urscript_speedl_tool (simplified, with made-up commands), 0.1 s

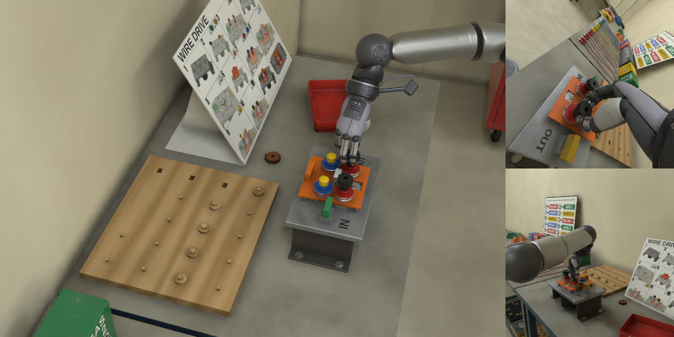R 199 922 984, 0 100 1, -45 1 -89, 21, tips 12 23 104, 20 56 105, 5 56 105, -8 35 48. Base. Camera 1075, 0 70 71, 100 -1 0

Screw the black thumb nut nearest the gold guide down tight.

speedl(in_tool([0.000, 0.000, 0.000, -0.03, 0.01, 2.06]), a=5)
rq_move(237)
set_thumb([0.000, 0.000, 0.000])
set_index([0.000, 0.000, 0.000])
set_middle([0.000, 0.000, 0.000])
set_ring([0.000, 0.000, 0.000])
set_base([0.000, 0.000, 0.00])
